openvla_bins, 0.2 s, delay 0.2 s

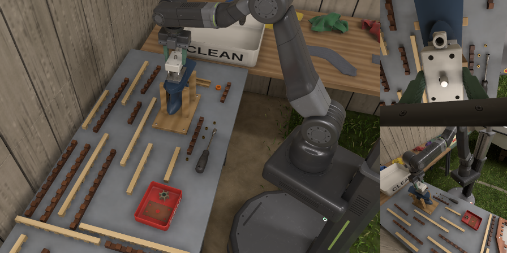R -55 -254 1349, 0 67 74, 96 20 -18, 56. Base. Camera 1115, 0 -67 -74

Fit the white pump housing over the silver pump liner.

128 129 128 128 128 128 106 128 128 128
